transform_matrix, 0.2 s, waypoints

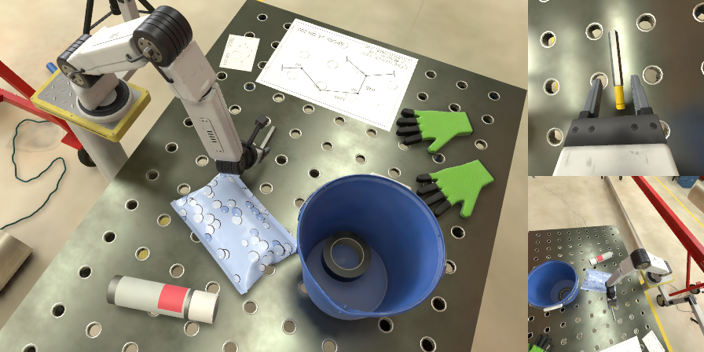R 479 117 44, 1 74 -68, 100 -2 0, 42. Camera 746 -430 995, -20 44 -88, 90 43 1
matrix: 0.011 1.000 0.012 0.479 0.677 -0.017 0.736 0.117 0.736 0.000 -0.677 0.044; gripper: 0.042

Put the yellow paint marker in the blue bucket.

matrix: -0.002 1.000 0.012 0.479 0.678 -0.008 0.735 0.126 0.735 0.009 -0.678 0.020
